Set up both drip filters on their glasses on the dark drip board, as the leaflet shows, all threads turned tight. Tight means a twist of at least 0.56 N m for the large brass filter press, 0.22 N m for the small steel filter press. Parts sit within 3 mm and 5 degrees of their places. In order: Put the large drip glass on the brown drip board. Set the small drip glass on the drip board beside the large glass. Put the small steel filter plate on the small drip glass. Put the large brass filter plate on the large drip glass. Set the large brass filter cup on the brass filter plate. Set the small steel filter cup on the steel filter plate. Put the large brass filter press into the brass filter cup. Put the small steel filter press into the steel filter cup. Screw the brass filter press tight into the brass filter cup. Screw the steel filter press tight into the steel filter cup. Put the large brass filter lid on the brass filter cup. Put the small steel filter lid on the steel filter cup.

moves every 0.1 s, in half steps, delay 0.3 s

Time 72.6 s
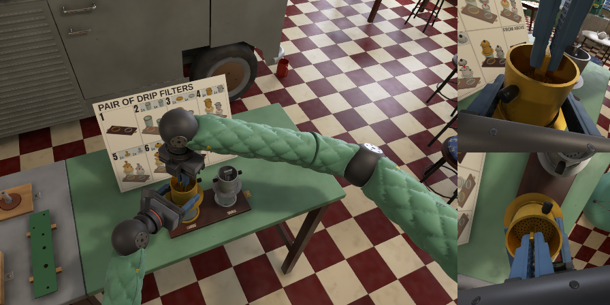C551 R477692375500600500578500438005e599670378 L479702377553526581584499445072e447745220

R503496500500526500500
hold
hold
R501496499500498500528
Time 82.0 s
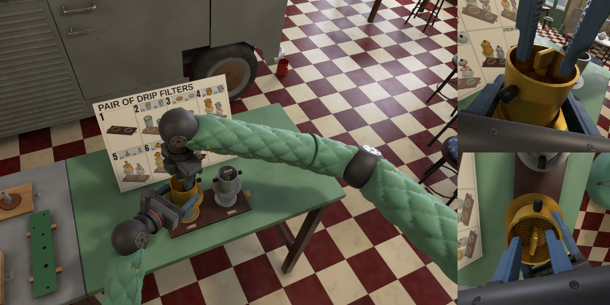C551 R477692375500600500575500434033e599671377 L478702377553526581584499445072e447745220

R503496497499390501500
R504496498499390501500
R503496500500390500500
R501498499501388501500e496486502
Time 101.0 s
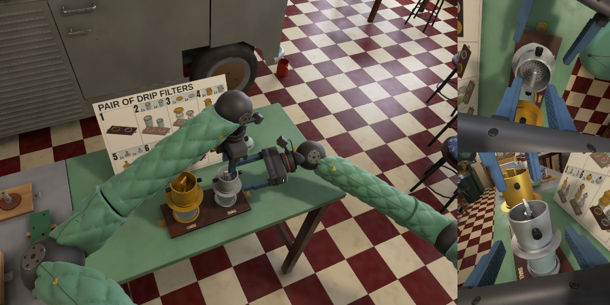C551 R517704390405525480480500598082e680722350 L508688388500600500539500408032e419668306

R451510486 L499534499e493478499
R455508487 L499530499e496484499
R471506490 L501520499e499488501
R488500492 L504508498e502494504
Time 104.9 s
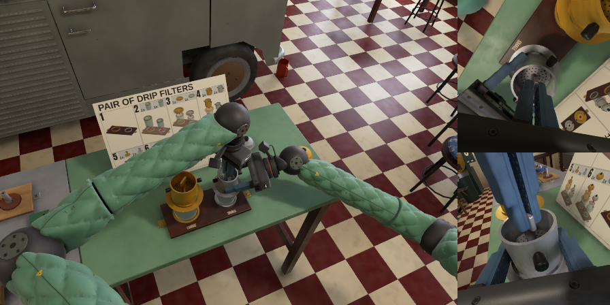C551 R505707387405526480480500598060e670724351 L508697388500600500425500566005e415654304

hold
L503498497500492500500
L503496497500454500500e506500508
L501496499500412500500
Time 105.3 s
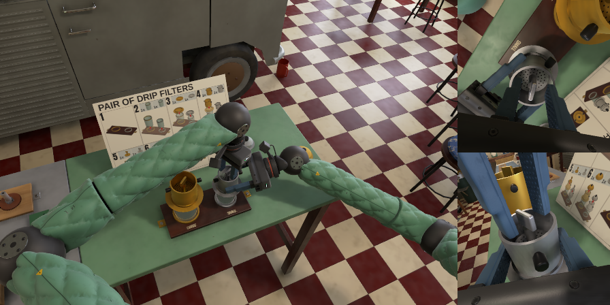C551 R505707387405526480480500598060e670724351 L508697388500600500425500566033e415654304

L503496500500392500500
L504498498500386500500
L503498497501390501500
L501496499501388501500
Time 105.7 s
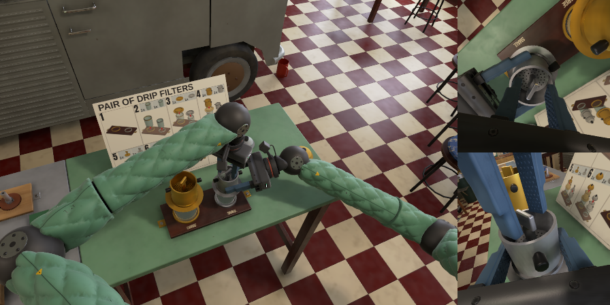C551 R505707387405526480480500598060e670724351 L508697388500600500407500538033e415654304

L503496500501390499500
L504498498501386499500
L503498497500386500500
L503496497500388500500
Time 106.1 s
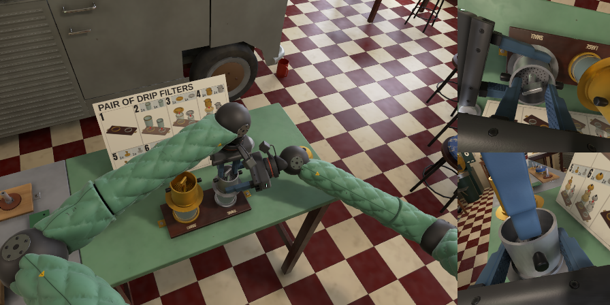C551 R505707387405526480480500598060e670724351 L508697388499600500410499456033e415656304

L501496499501388501500
L503496500501386501500e507512507
L504496498500386500500
L503496497500390500500
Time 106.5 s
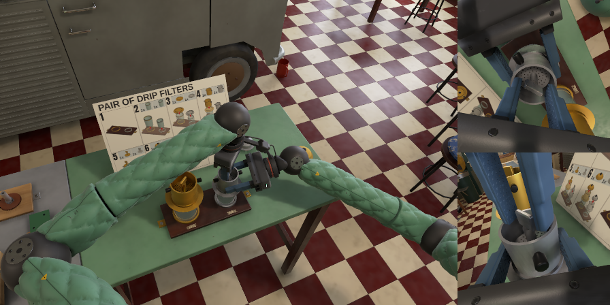C551 R505707387405526480480500598060e670724351 L508697388500600500472500404033e416660304

L501498499500388500500
L503498500501388501500
L504498498501386501500
L504496498501388501500
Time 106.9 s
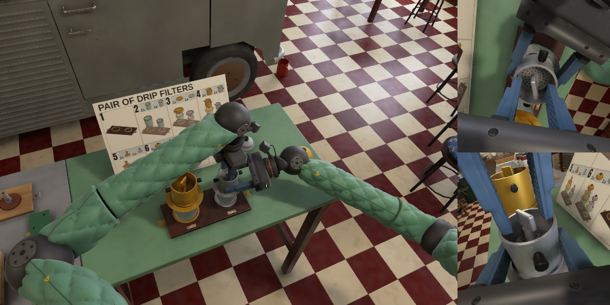C551 R505707387405526480480500598060e670724351 L508697388500600500553500415033e416662304

L501496499500390500500
L503498497500390500500
L501498499501388501500
L501496499501388501500
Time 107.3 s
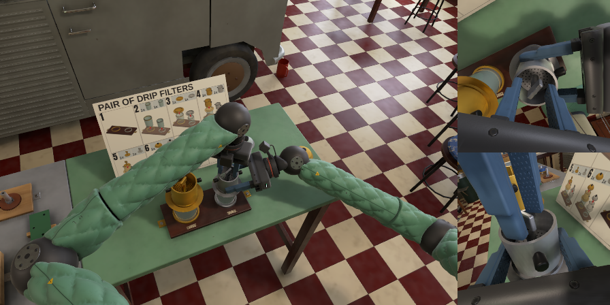C551 R505707387405526480480500598060e670724351 L508697388499600500599501484033e417666304

L503498497500388500500e510520504
L503496497500386500500
L503496500500390500500
L504498498501388501500
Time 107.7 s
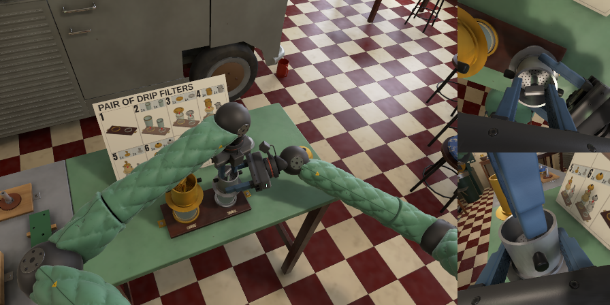C551 R505707387405526480480500598060e670724351 L508697388499600500579500561033e419670304

L503498497501390501500
L503496497500396500500
L501498499500436500500
L503496500500474500500
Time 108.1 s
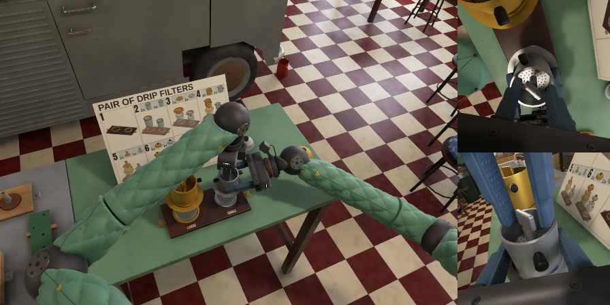C551 R505707387405526480480500598060e670724351 L508697388500600500506500600033e420674304

hold
L501498499500502500467
L501498499
hold
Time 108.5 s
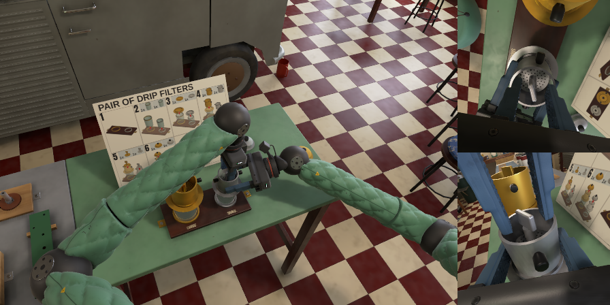C551 R505707387405526480480500598060e670724351 L508697388500600500457500590033e421677304

hold
hold
hold
L503496500501506501500
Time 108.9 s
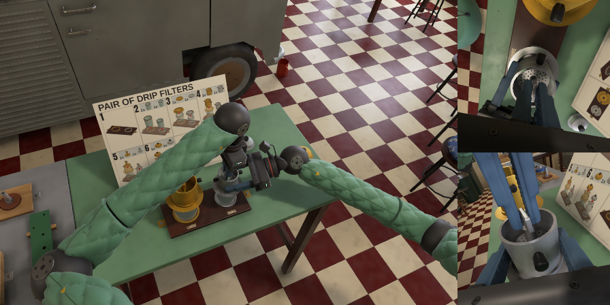C551 R505707388405526480480500598060e670724351 L508697388500600500458500591005e421677304

L503496500501546501500
L503496500500588500500
L501496499500608500500
L503496497500612500500
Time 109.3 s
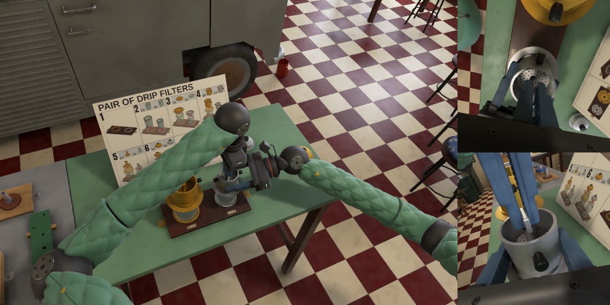C551 R505707388405526480480500598060e670724351 L508697388500600500463500593005e421677304

L504496498500614500500
L504496498500612500500
L503496497500612500500
L503496497499612501500
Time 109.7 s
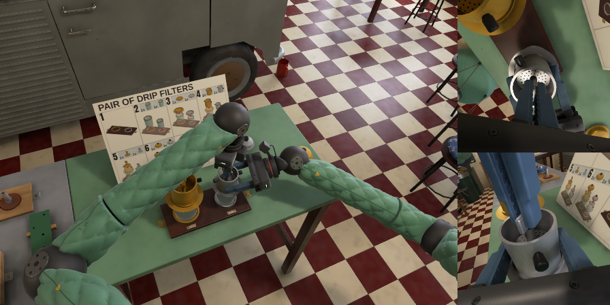C551 R505707387405526480480500598060e670724351 L508697388500600500541500591005e420673304

L503496497499610501500
L501496496499612501500e497478506
L501496496499612501500
L500496497499612501500
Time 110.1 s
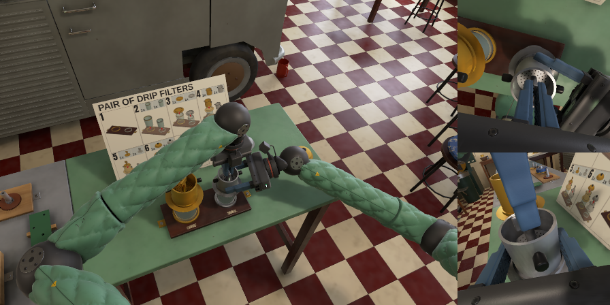C551 R505707387405525480479500598060e670724351 L508697388500600500595500530005e418669304

L500498497499612501500
L500496497499610501500
L500496497499610501500
L500496497500614503500
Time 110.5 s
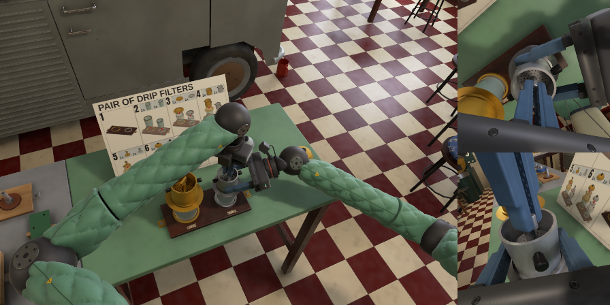C551 R505707387405526480479500598060e670724351 L508697388500600500586500449005e417664304

L499496499500612503500
L499496499500612503500
L499496499500610503500
L497496500500610503500
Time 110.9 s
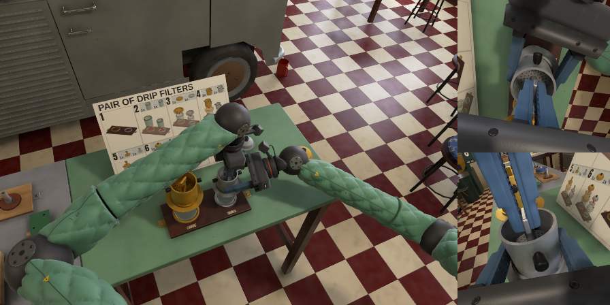C551 R505707387405526480480500598060e670724351 L509697388501600500520500402005e416661304

L497496500500612503500
L497496500500610503500
L497496500500612503500
L499496501501610501500
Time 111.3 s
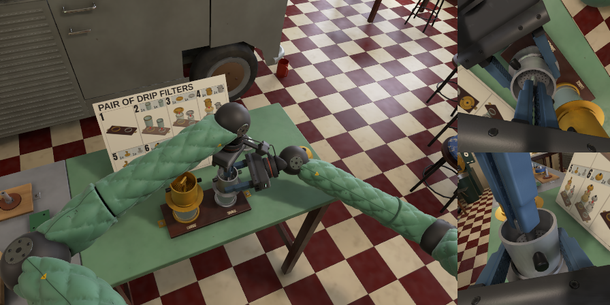C551 R505707388405526481480500598060e670724351 L509697388501600500441500419005e416659304

L499496501501612501500
L500496500501614501500e502486507
L500496500501610501500
L501494501501602501500
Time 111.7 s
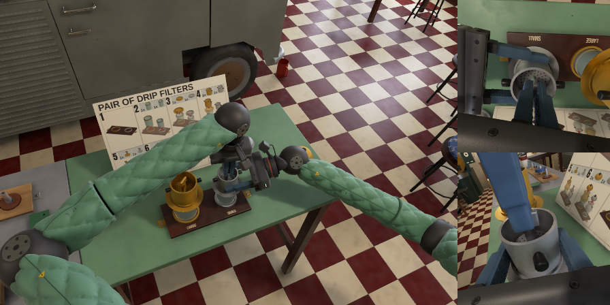C551 R505707388405526481480500598060e670724351 L508697388500600499400500490005e415656304

L501496501501564501500
L501496501501524501500
hold
hold
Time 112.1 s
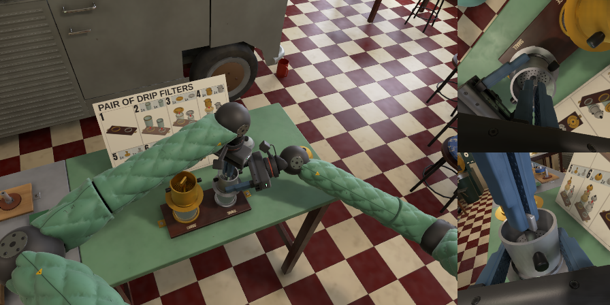C551 R505707388405525481480500598060e670724351 L508697388500600499422500562005e415653304

L503496500501500501528
hold
hold
L501496499
L501496499500492500500
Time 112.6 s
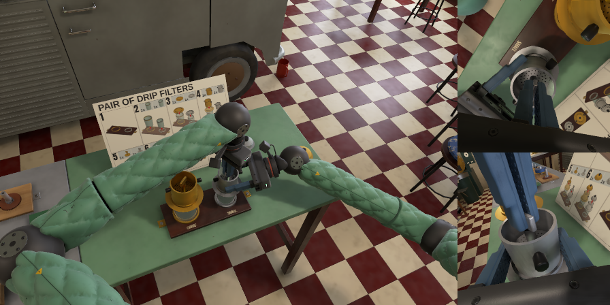C551 R505707388405525481480500598060e670724351 L508697388500600500425500566005e415653304

L501496499500452500500
L503498497500412500500
L503498497501390501500
L501498499501388501500
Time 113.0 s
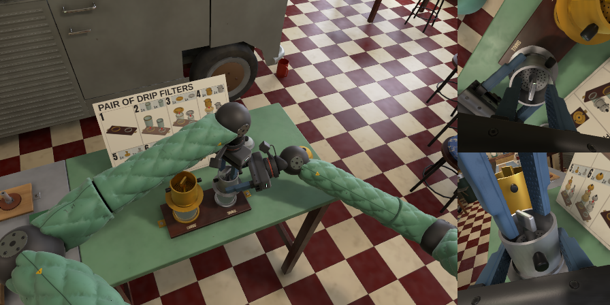C551 R505707387405526480480500598060e670724351 L508697388499600500423500564033e415653305

L503496500501388499500
L503496500501388499500e506510505
L503498497500390500500
L503496497500388500500
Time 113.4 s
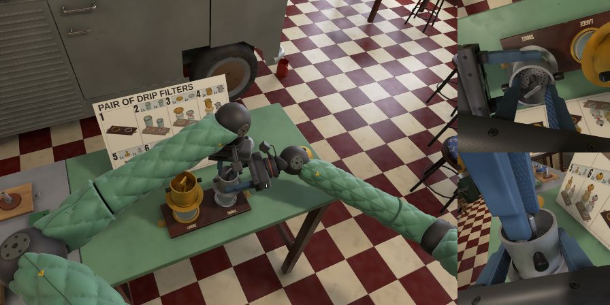C551 R505707387405526480480500598060e670724351 L508697388499600500400499496033e415655304

L503498497501388501500
L501496499501386501500
R501496499 L503496500500388500500
L504498498500388500500
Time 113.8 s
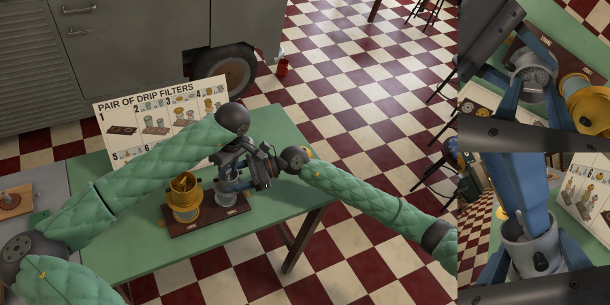C551 R505707387405526480480500598060e670724351 L508697388500600500436500424033e415657304

L504498498500388500500
L501496499501386501500
L501496499501388501500
L503496497501390501500
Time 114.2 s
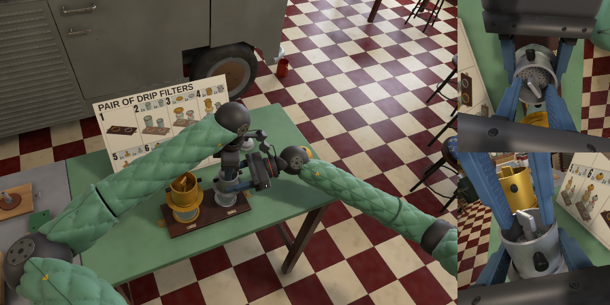C551 R505707387405526480480500598060e670724351 L508697388500600500514500401033e416661304

L504498498500388500500
L504498498501390499500e509514505
L501498499501388501500
L501496499501390501500
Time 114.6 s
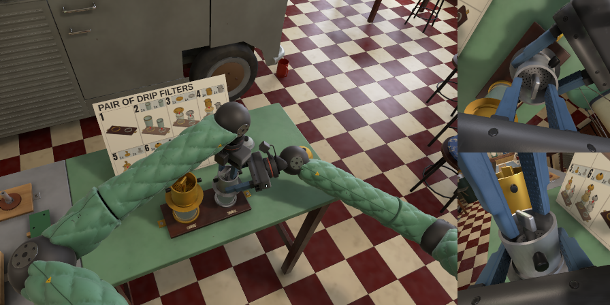C551 R505707387405526480480500598060e670724351 L508697388499600500584501445033e417664304

L504498498500388500500
L503496497500386500500
L501496499500388500500
L501496499501388501500
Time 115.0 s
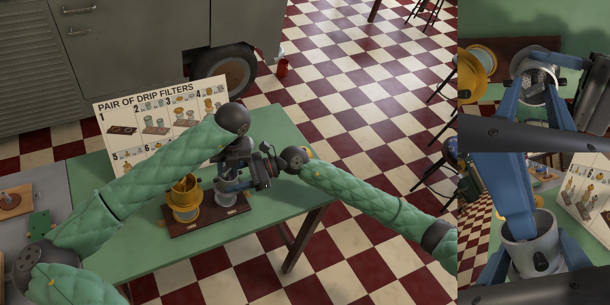C551 R505707387405526480480500598060e670724351 L508697388500600500597500524033e418667304

L501498499501388501500
L504498498500390500500
L504498498500388500500
L504496498500394500500
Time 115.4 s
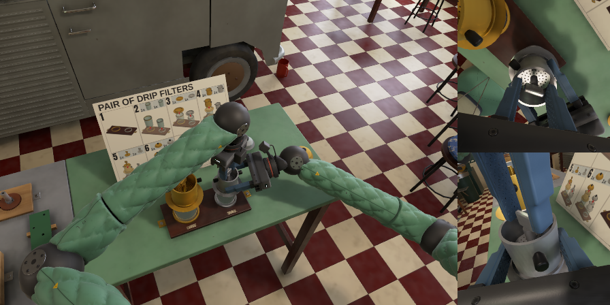C551 R505707387405526480480500598060e670724351 L508697388500600500546500589033e419671304

L503496497500434500500
L501496499500478500500
hold
L501498499500500500467
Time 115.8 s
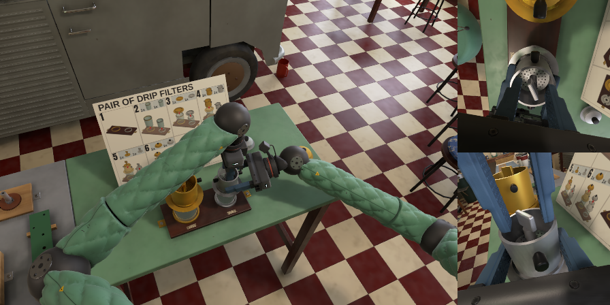C551 R505707387405526480480500598060e670724351 L508697388500600500467500594033e421676304

hold
hold
hold
hold
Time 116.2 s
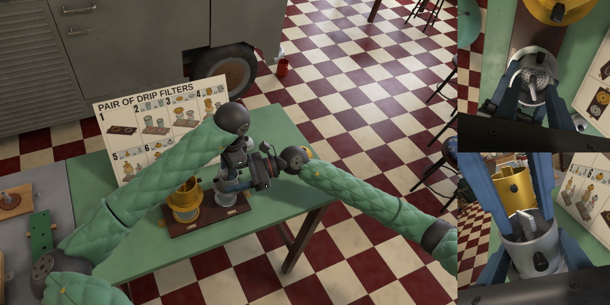C551 R505707387405526480480500598060e670724351 L508697388500600500457500591032e421677304

hold
L503496500501508501500
L503496500501546501500
L503496500500588500500
